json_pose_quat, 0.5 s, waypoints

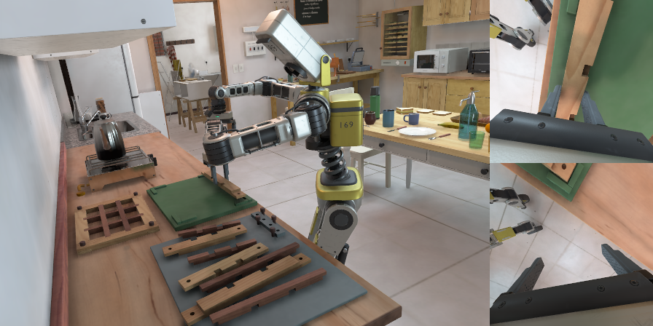R 471 -200 149, 0 0 -100, 100 -9 0, 110. L 411 81 53, 0 0 -100, 77 64 0, 38. Base. Camera 4 1318 544, 23 -92 -32, -97 -21 -10
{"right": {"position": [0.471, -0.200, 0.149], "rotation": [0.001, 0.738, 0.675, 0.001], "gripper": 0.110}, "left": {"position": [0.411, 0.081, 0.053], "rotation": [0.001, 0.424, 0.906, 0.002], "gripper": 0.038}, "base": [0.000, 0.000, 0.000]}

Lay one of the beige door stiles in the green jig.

{"right": {"position": [0.471, -0.199, 0.150]}, "left": {"position": [0.411, 0.081, 0.041], "gripper": 0.028}}
